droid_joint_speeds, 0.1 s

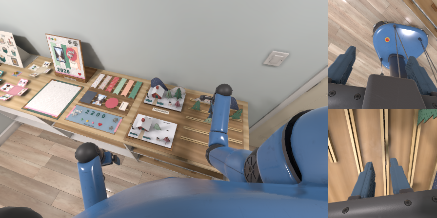R joints 26 14 94 0 -108 85, 469 -409 143, -1 1 -100, 93 -37 -1, 30. L joints 5 -20 132 0 -112 -4, 299 232 156, 0 -1 -100, 0 -100 1, 94. Torso joints 786. Base. Camera 98 -15 898, 53 -12 -84, -22 -98 0

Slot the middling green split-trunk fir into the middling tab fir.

[0.13, 0.09, -0.24, -0.02, 0.19, 0.29, 0.68, 0.01, 0.00, 0.00, 0.00, 0.00, -0.01, 0.00, 0.000, 0.000, 0.000, 0.00]
